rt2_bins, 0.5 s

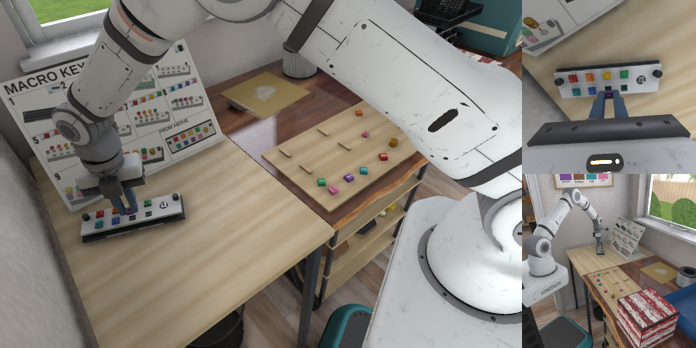R 677 127 61, 1 0 -100, -70 -71 0, 15. Base. Camera 202 366 577, 37 -61 -70, -87 -49 -4

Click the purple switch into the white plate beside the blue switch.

0 129 129 122 128 128 128 254 128 128 128
